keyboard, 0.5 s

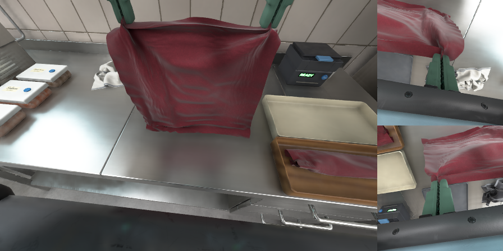R 125 65 258, 0 99 10, -100 0 6, 2. L -103 65 278, 1 100 10, -100 0 8, 2. Base. Head 6 53. Camera 395, 0 79 61, 100 0 0

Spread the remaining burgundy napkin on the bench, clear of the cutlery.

R> a3 r1 s31 k3 e2 x2 L> a3 r2 s25 k3 e2 x2
